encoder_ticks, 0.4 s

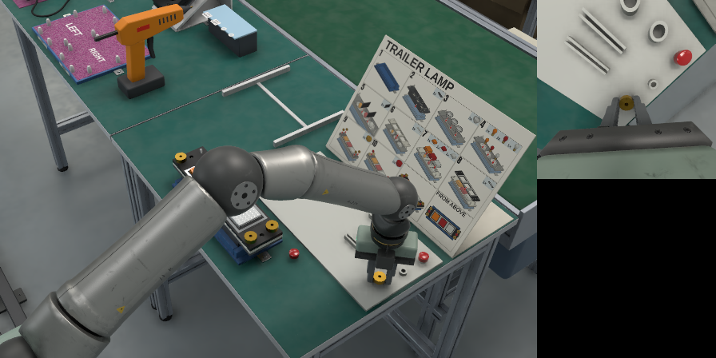R joints -5 60 -14 68 15 55 -56, 696 -32 22, 0 0 -100, 70 -71 0, 25. Torso joints 515. Base. Camera 38 -549 1089, 42 57 -70, 81 -59 1
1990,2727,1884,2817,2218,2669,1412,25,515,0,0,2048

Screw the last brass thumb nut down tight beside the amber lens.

1967,2667,1905,2849,2184,2689,1350,19,515,0,0,2048
